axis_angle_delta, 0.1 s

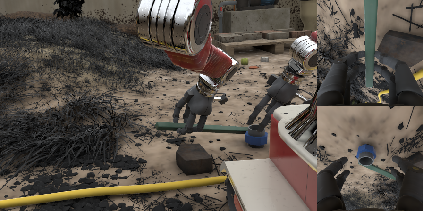R 521 49 111, 33 34 -88, -72 69 0, 105, tips 18 -61 147, 18 60 146, -18 62 146, -18 -62 146. L 500 307 113, 38 42 -83, -84 -22 -50, 15, tips 18 15 145, 18 -16 145, -18 -16 145, -18 15 145. Camera -361 364 448, 96 1 -29, -1 -100 -7

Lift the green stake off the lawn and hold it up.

right position: 1.2 0.2 -2.1; rotation: -0.16 0.06 0.99 0.2; gripper: 8.7; thumb: 0.0 1.0 0.0; index: 0.0 -1.1 0.0; middle: 0.0 -1.0 0.0; ring: 0.0 1.0 0.0
left position: 0.2 1.8 2.3; rotation: -0.99 0.15 0.00 3.6; gripper: 0.0; thumb: 0.0 -2.8 -1.7; index: 0.0 3.9 -2.4; middle: 0.0 3.8 -2.3; ring: 0.0 -3.9 -2.4
